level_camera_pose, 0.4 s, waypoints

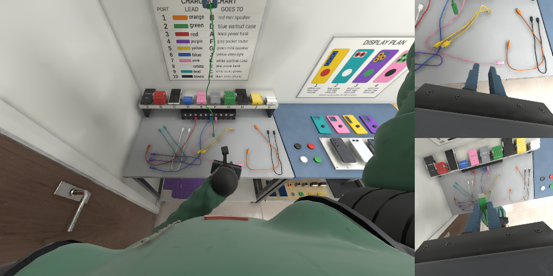R 7 98 495, 0 98 21, 100 0 0, 15. L 90 605 288, 18 74 65, 97 -1 -26, 21. Base. Head -9 54. Camera 1550, 0 82 58, 100 0 0
R502524374500598521600500500015 L522651322518574565597499474021 B500500500 E500500

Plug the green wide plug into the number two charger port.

R502524374500598521600500500000
